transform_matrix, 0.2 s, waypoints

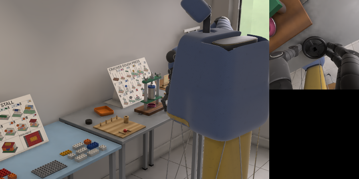R 531 -283 763, -1 0 -100, -46 -89 0, 79, tips 0 -51 177, 15 50 178, -15 50 178. Base. Camera -1339 1729 1815, 71 -63 -32, -66 -75 0
matrix: 0.890 -0.455 -0.014 0.531 -0.455 -0.890 0.002 -0.283 -0.013 0.004 -1.000 0.763; gripper: 0.079; thumb: 0.000 -0.051 0.177; index: 0.015 0.050 0.178; middle: -0.015 0.050 0.178
base: 0.000 0.000 0.000

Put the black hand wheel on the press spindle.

matrix: 0.886 -0.464 -0.009 0.531 -0.464 -0.886 0.004 -0.283 -0.010 0.001 -1.000 0.763; gripper: 0.061; thumb: 0.000 -0.038 0.175; index: 0.015 0.041 0.177; middle: -0.015 0.041 0.177
